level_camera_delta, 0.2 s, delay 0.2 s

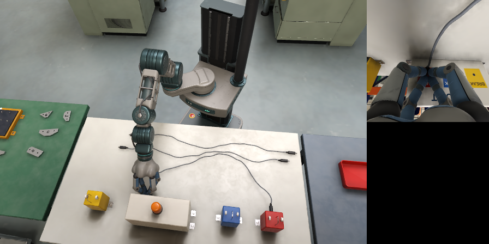R -220 1030 288, -5 77 -63, 67 -44 -60, 10, tips 0 -17 155, 15 0 155, 0 11 155, -11 0 155. Base. Camera 1100, -6 85 52, 100 7 0

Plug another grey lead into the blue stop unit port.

R501479513500504500518t500494503i509500503m500511502r489500502 B500500500
